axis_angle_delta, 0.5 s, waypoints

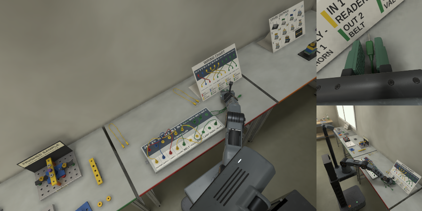R 596 -529 25, 70 -48 -53, -56 -83 0, 21. Base. Camera -36 318 1287, 55 -22 -81, -54 -83 -13

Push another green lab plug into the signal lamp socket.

position: 0.0 0.0 -0.2; rotation: 0.46 -0.35 0.82 0.7; gripper: 0.1
base: -0.1 0.0 0.0
